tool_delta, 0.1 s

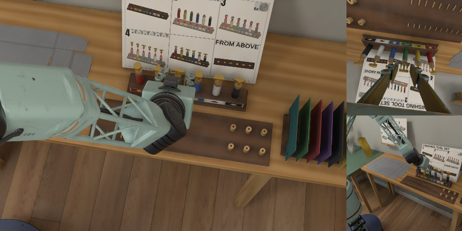R 6 1126 531, 11 72 68, -99 -1 16, 44. Base. Camera 1278, 0 94 35, 100 0 0

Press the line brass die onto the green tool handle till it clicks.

R500500500500500500506
